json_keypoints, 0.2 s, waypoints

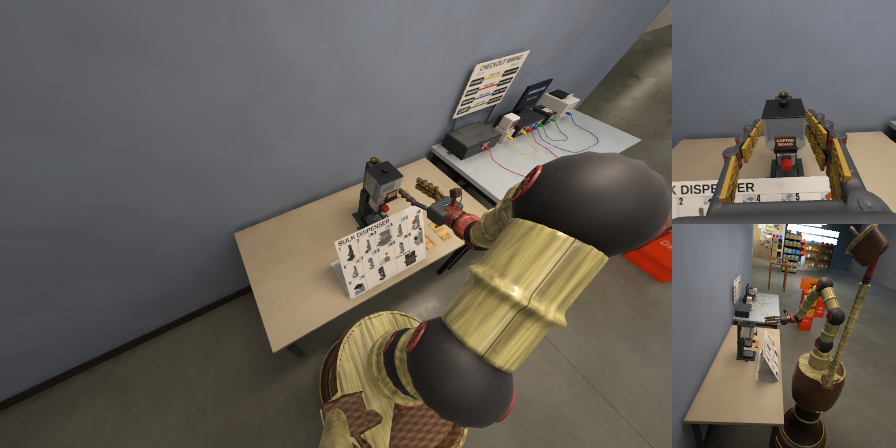R 512 -260 1137, 96 19 -21, 20 -98 0, 68. Base. Camera 44 167 1722, 56 -17 -81, -29 -96 0
{"arm": {"points": [397.5, -283.0, 1162.5, 503.8, -216.7, 1137.0, 521.1, -303.2, 1137.0]}, "base": [0.0, 0.0, 0.000]}

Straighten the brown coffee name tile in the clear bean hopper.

{"done": true}
